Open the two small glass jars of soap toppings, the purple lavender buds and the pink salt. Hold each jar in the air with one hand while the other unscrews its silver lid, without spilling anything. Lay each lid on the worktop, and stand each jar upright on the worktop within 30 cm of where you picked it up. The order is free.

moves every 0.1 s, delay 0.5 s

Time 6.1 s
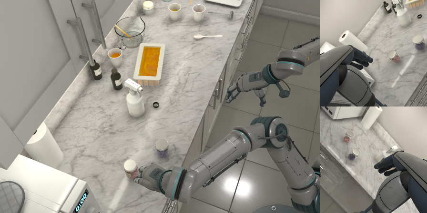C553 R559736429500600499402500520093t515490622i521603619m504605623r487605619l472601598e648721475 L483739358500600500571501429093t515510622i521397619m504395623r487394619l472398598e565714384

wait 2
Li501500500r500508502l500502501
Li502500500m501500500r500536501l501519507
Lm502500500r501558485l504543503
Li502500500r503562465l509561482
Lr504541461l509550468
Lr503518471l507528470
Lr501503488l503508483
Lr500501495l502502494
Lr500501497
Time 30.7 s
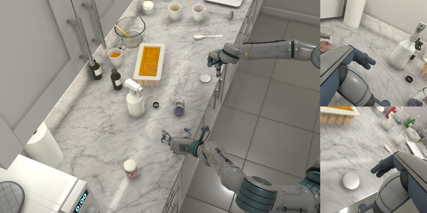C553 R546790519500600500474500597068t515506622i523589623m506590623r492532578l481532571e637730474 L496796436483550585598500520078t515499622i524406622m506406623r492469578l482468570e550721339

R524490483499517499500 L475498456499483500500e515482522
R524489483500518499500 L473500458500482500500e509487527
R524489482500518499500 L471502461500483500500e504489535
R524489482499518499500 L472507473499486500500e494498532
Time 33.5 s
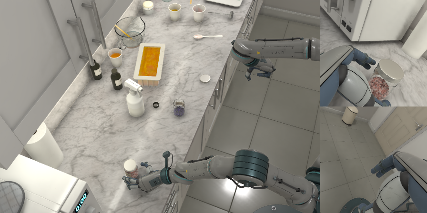C553 R587772490500600500599500517068t515506622i523589623m506590623r492532578l481532571e641710454 L454807401439550561570500571078t515499622i524406622m506406623r492469578l482468570e549720359

hold
R500500500
Lt500496500i499505501m500505500
hold
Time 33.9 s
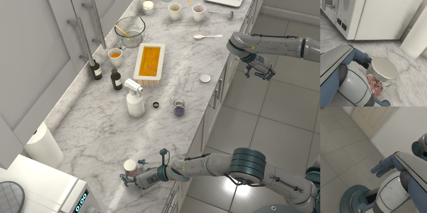C553 R587772490500600500599500486068t515506622i523589623m506590623r492532578l481532571e637714455 L452807403439550561571500571078t515499622i524406622m506406623r492469578l482468570e548722362

Lt500496500i500505501m500505500
Lt500497500i500504500m500505500
Lt500497500i500503500m500505500
Lt500497500i500504500m500505500
Lt500497500i500505500m500505500
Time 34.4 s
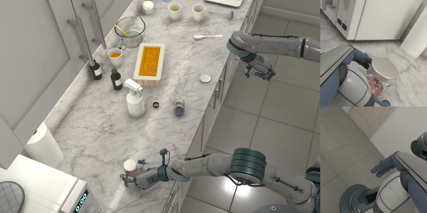C553 R587772490500600500599500486068t515506622i523589623m506590623r492532578l481532571e637714455 L453807403439550561571500571076t515498622i524407622m506407623r492469578l482468570e548722362

Lt500497500i500506500m500505500
Lt500497500i500505500m500505500
Lt500496500i500505500m500505500
Li500505500m500505500
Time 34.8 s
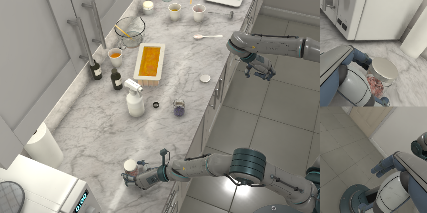C553 R587772490500600500599500486068t515506622i523589623m506590623r492532578l481532571e637714455 L453807403439550561571500571065t515493622i524413623m506413623r492469578l482468570e548722362

Lt500496500i500505500m500505500
Lt499500500i500501500m500501500
Lt500492499i500503500m500504499r500500499l500500499
Lt501484498i499507500m500508498r500501496l501501497
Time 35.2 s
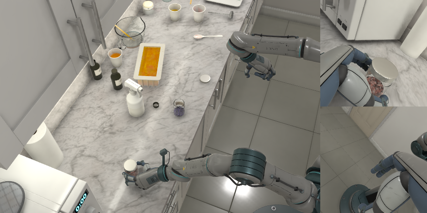C553 R587772490500600500599500486068t515506622i523589623m506590623r492532578l481532571e637714455 L453807403439550561571500571055t515490622i524419623m506419623r492469578l482468570e548722362

Lt501477496i499511499m500511497l502501496
L500499500t501479496m500511497r500501496
L501491498t501477495i499513498m500514497r500501496l502500496
L504481498r500501496l501501496
L512474501t502476495r500501496l501501496
L521474506500501500500t503476495r500501496l501501496
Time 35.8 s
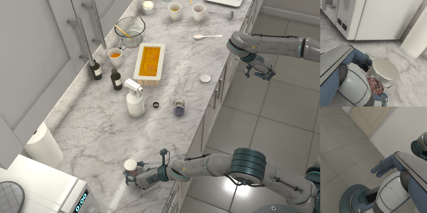C553 R587772490500600500599500486068t515506622i523589623m506590623r492532578l481532571e637714455 L453807403439550561571500571049t515486622i524423623m506423623r492469576l482469568e548722362

L531482515499502500500i499511499r500501496l501500497
L539492522500502500500r500501496l501500497
L543497526500502500500r500501496
L543498527500502500500
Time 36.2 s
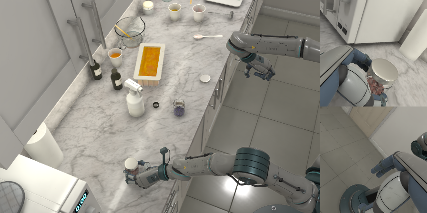C553 R587772490500600500599500486068t515506622i523589623m506590623r492532578l481532571e637714455 L454802402439550561570499571048t514486622i524424623m506423623r492470572l483470563e550719361

L543499527500502500500r499500496l500499499
L544499527500503500500
L543498526500503500500
L544498527
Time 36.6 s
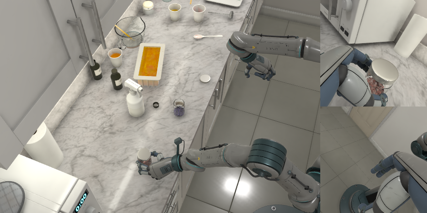C553 R587772490500600500599500486068t515506622i523589623m506590623r492532578l481532571e637714455 L469795409440550563572500569048t515487622i524424623m506424623r492471568l484470559e559710362

L543499526500502500500
L542498526500503500500e522495515
R500500499500503500500 L544498527500503500500
R500499499500508500500 L543499526500502500500
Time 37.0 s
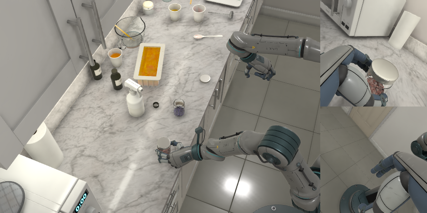C553 R587772490500600500599500486068t515506622i523589623m506590623r492532578l481532571e637714455 L488795421442550565575500567048t515487622i524424623m506424623r492472565l483470557e568706368

R499499499500512500500 L542498526500502500500
R498499498500515500500 L543498527501503500500
R499498497500517500500e497504501 L543499527501503500500
R499498497500518500500 L544499526500503500500e510502510
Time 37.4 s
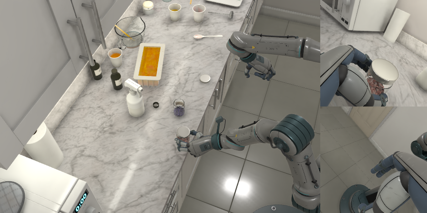C553 R587772490500600500599500485068t515506622i523589623m506590623r492532578l481532571e637714455 L508794432444550566577500564048t515487622i524424623m506424623r492472565l483469557e577703375

R499499498500518500500 L544498526e504503509
R499499498500517501500 L542498526500502499500t504476494r500499498e500505510
R499498498500518500500 L543499527500503499500e498507512
R499498498500518500500 L543498527500503500500e496509515
